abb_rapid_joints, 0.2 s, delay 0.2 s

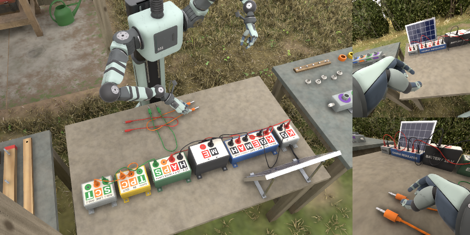R joints 85 45 45 131 -21 47 -43, 400 -32 38, 6 71 -70, 100 -9 -1, 15, tips 13 20 104, 13 59 105, 5 37 62, -9 34 55. L joints 160 17 -73 126 -70 -22 -21, 346 374 254, 6 -54 -84, -99 -12 0, 14, tips 13 -21 104, 13 -58 105, 5 -37 62, -8 -34 56. Torso joints 713. Base. Camera 1137 -600 1238, -49 32 -81, 55 83 0
T_ROB_R: MoveAbsJ [85.3,44.7,44.7,130.9,-20.9,46.8,-42.9], vmax, fine, tool0;
T_ROB_R: g_MoveTo 14.8;
T_ROB_R: Set_thumb [12.5,20.4,104.1];
T_ROB_R: Set_index [12.8,58.6,105.5];
T_ROB_R: Set_middle [5.3,37.0,62.0];
T_ROB_R: Set_ring [-8.8,34.0,55.2];
T_ROB_L: MoveAbsJ [159.8,16.9,-72.7,126.1,-70.2,-22.2,-20.6], vmax, fine, tool0;
T_ROB_L: g_MoveTo 14.2;
T_ROB_L: Set_thumb [12.6,-20.7,104.4];
T_ROB_L: Set_index [12.7,-58.2,105.1];
T_ROB_L: Set_middle [5.3,-36.8,62.4];
T_ROB_L: Set_ring [-8.4,-33.6,55.6];
Set_torso [713.4];
Set_base [0.0,0.0,0.0];

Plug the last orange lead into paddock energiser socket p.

T_ROB_R: MoveAbsJ [81.5,41.0,45.0,127.4,-24.4,47.5,-44.7], vmax, fine, tool0;
T_ROB_R: g_MoveTo 17.4;
T_ROB_R: Set_thumb [12.5,18.6,104.1];
T_ROB_R: Set_index [12.8,60.4,104.7];
T_ROB_R: Set_middle [5.2,37.2,61.6];
T_ROB_R: Set_ring [-8.8,34.0,55.3];
T_ROB_L: g_MoveTo 14.3;
T_ROB_L: Set_thumb [13.0,-20.4,104.4];
T_ROB_L: Set_index [12.6,-57.9,105.0];
T_ROB_L: Set_middle [5.3,-36.8,62.2];
T_ROB_L: Set_ring [-8.4,-33.6,55.4];
Set_base [0.0,0.1,0.0];
